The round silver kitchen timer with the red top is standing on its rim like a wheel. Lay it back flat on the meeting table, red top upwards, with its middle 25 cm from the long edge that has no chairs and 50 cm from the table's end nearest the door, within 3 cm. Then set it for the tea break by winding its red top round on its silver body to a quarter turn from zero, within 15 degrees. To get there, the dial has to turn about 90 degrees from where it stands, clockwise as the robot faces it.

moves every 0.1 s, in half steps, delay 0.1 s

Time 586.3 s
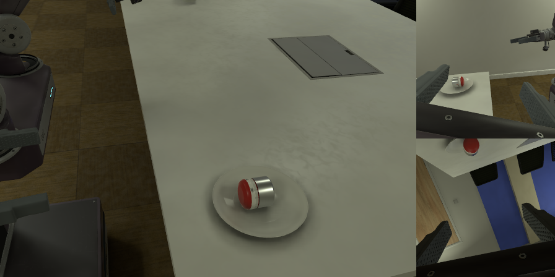C538 R449576334590507543458488590110e389526350 L455564481525507403408532479110e397530509

hold
R511502508498500502500
R530510518495502507500
R549516529494502513500
R562522534492502515497
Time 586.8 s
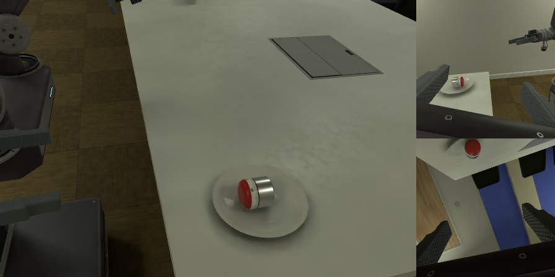C538 R455578338590513542460488591110e391524354 L455565481525507403408532479110e397530509

R573526540490504517500
R581530545489504521496
R585532547487504522500
R585534545487506522500
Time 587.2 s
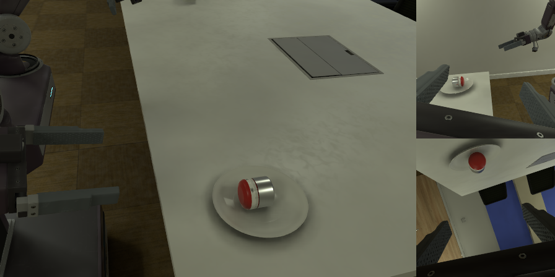C538 R472584347588528538463490592110e398520363 L455565481525507403408532479110e397529509

R585534545487506521500
R583536545487506521500 L498498502
R583536543487506521497
R583538543487506522496
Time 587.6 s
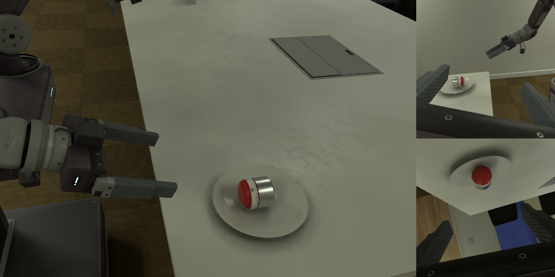C538 R493593358582547531468494594102e404518370 L455564481525507403408532478110e397529509

R581540541489504521500
R578540538489504519500
R570540535487504519500
R563540530488506517500
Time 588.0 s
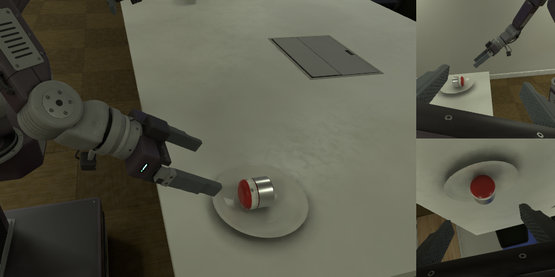C538 R508602365576560526470496595102e414521373 L455565481525507403408532478110e397529509

R553538525492504515500
R544536520492504513500
R534534515493504509500
R527532510495502507500
